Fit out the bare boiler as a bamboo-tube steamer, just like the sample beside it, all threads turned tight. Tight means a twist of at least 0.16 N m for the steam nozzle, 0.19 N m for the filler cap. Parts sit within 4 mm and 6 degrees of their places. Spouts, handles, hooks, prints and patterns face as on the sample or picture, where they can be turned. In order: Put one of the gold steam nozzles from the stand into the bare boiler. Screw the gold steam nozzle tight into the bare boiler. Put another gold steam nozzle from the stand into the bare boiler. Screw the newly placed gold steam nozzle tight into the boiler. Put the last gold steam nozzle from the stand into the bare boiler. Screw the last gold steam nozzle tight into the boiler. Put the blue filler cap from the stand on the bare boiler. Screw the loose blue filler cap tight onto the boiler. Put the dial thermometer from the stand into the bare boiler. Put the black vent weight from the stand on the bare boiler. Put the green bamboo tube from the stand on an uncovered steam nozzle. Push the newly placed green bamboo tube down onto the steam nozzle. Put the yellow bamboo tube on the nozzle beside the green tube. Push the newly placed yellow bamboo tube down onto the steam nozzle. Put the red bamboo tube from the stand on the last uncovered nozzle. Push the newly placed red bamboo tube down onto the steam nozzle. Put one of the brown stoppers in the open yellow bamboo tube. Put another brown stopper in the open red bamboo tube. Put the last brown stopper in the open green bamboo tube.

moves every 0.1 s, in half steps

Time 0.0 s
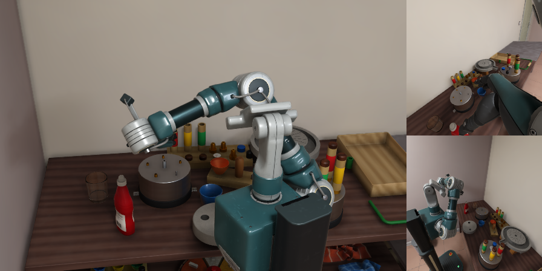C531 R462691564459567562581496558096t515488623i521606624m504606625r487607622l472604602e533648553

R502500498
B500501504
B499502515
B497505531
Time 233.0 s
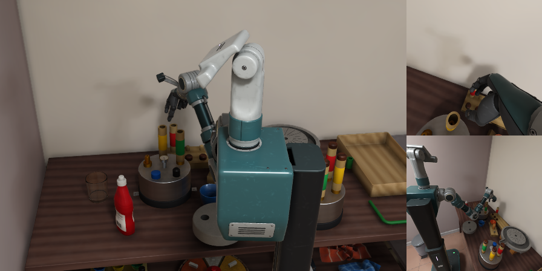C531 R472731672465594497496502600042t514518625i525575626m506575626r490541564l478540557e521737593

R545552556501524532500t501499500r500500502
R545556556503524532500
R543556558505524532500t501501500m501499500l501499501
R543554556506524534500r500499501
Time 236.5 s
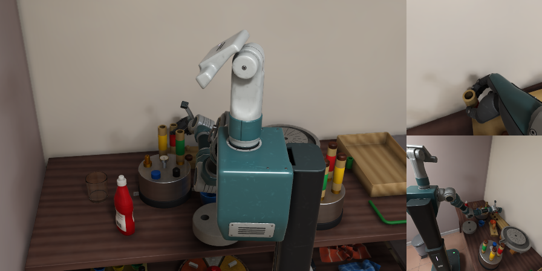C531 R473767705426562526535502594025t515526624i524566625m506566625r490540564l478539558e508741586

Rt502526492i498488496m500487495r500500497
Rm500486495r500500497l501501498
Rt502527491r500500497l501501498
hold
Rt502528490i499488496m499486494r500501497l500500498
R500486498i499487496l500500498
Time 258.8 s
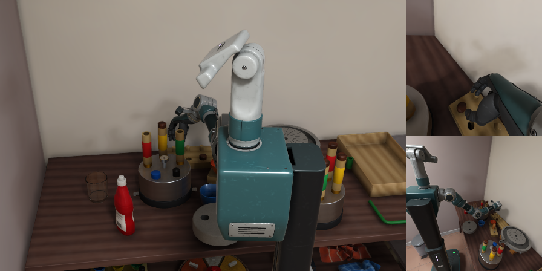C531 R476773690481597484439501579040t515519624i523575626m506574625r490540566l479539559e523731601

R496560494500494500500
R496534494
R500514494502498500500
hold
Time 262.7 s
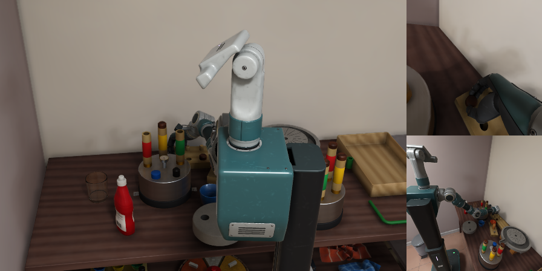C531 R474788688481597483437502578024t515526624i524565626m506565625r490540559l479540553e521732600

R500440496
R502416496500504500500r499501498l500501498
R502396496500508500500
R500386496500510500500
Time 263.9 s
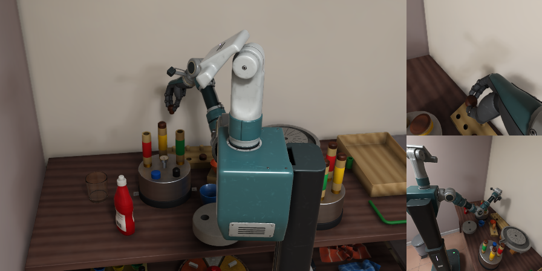C531 R473727684479597487452501587024t515526624i524565626m506565625r490543556l478542551e523724606

R456438414498512500500
R449464401498512500500
R445484395498512500500
R443496393500510500500
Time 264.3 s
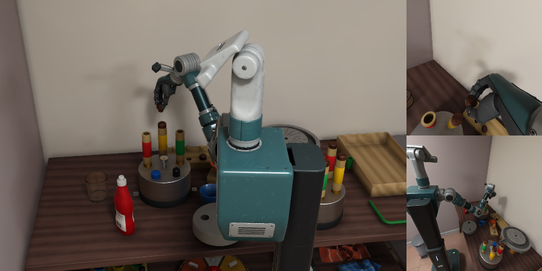C531 R463718666478597489460501591024t515526624i524565626m506565625r490543556l478542551e520728603

R447506397500510500500
R452518406498508500500
R465530430498508502500
R482538463
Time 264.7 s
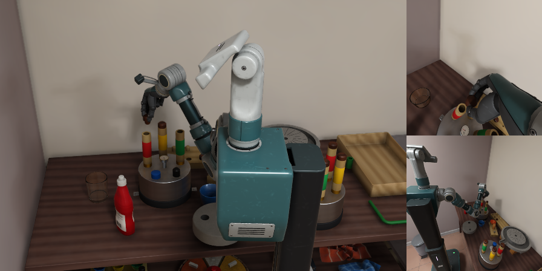C531 R453721648478597491466501594024t515526624i524565626m506565625r490543556l478542551e517735596

R497534488
R502518496
R502504498
Rt501518495
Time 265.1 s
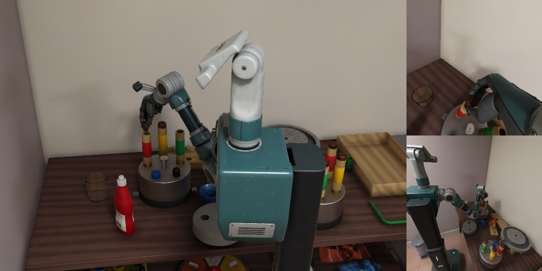C531 R452725646477597491466501594024t515526624i524565626m506565625r490543556l478542551e518737593

hold
hold
hold
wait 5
R504500498
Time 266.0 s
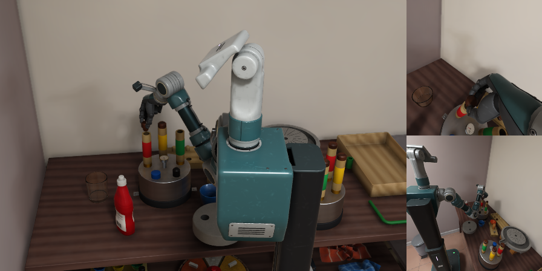C531 R452725647477597490466501594024t514526624i524565626m506565625r490543556l478542551e518737593

hold
hold
hold
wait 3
R502508498502500498500t503524492i498486495m500490496
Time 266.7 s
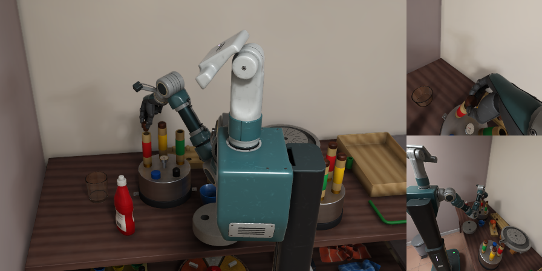C531 R452725647477597491466501594024t514526624i524565626m506565625r490543556l478542551e518737593

R502516496t503526492i498485495m500489496
R502520496t503527491i498484494m500488495
R500518496i497484495
R500520498
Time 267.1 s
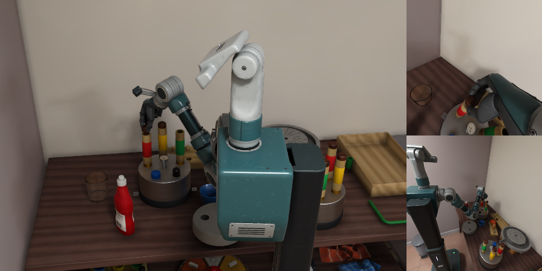C531 R452730646478597491466501594023t514526624i524564625m506565625r490543556l478542551e519739591

R500522498
R502524498
R500524498
R500518498
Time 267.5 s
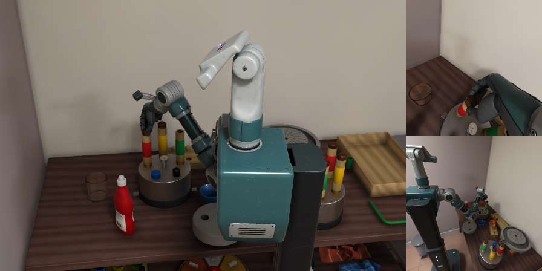C531 R452733647478597492466500594023t514526624i523564626m506564624r490543556l478542551e520741589

hold
hold
R500512498500500498500
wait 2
R500504498
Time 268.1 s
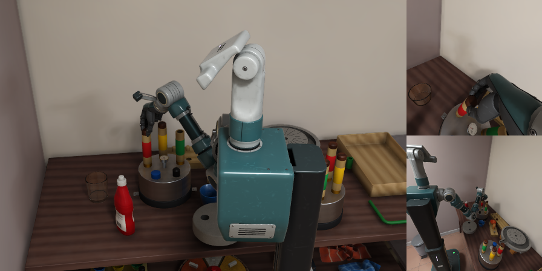C531 R452733647478597492466500594023t514526624i523564626m506564624r490543556l478542551e520741589

R500496498498500498500t503521494i499488496m500492497
R500496498498502498500t501507499i500496499m500497499
Rt500499500i500501500m500501500
Rt500499500i499502500
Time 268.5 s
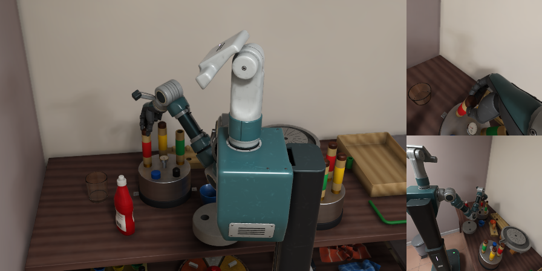C531 R452733647479597491467501594026t514524624i524565626m506566625r490543556l478542551e520740590

Rt500499500i499502500m500502500
Rt500498500i499502500m500502500
Rt500495500i500507500m500506500r500499501l500499501
Rt501494499i500508499m500508500r500499502l501497503
Rt501497500i501506500m500506501r500498506l500499504
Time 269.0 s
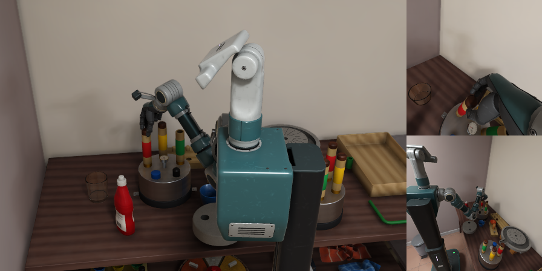C531 R452733647479597491467501594037t514520624i523572626m506571625r490542557l478540552e520740590

Rm500503500r500499504l500499503
R504488498r500497504l500500506
R510468498r500498504
R522448507500506502500l501500504
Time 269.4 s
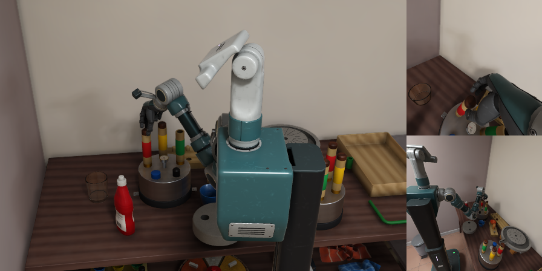C531 R452730647479597491467501594041t514519624i524574626m506574625r490539562l478539558e519739591

R541438520500512502500
R560454537500518500500r500501501
R578490552500518500500r500501501
R587526562500518500500r500501501
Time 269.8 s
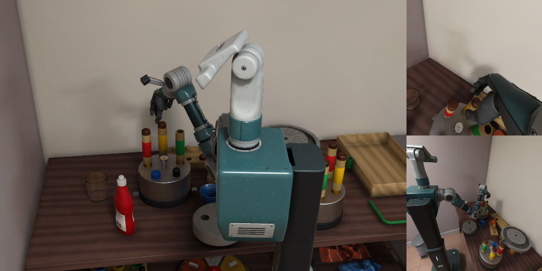C531 R463722654477597493477501597041t514519624i524574626m506574625r490540565l479539559e520736595

R589540564500518500500r500501501
R589542564500518500500
R587540564502518500500r500500501
R587544564502518500500
